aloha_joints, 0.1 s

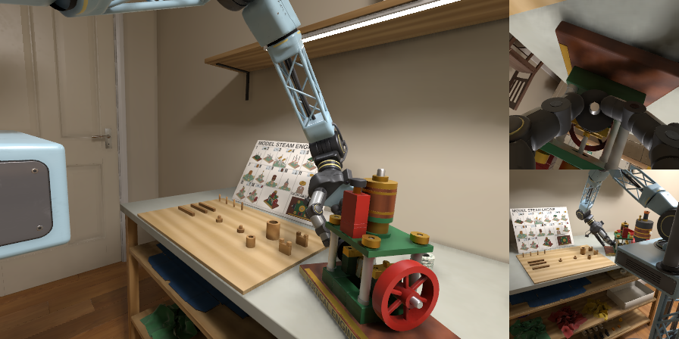R joints -7 58 -13 89 -19 74 33, 627 -147 880, -60 -45 -66, 78 -52 -36, 17, tips 0 -23 176, 30 100 173, 0 17 177, -30 95 176. Torso joints 547. Camera 132 -349 1096, 73 66 -15, 68 -74 5
[-0.128, 1.010, -0.235, 1.559, -0.325, 1.286, 0.570, 0.11, 0.000, -0.023, 0.176, 0.030, 0.100, 0.173, 0.000, 0.017, 0.177, -0.030, 0.095, 0.176, 0.547]

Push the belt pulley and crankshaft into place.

[-0.128, 1.011, -0.235, 1.559, -0.326, 1.287, 0.569, 0.13, 0.000, -0.024, 0.176, 0.030, 0.096, 0.175, 0.000, 0.020, 0.177, -0.030, 0.095, 0.176, 0.547]
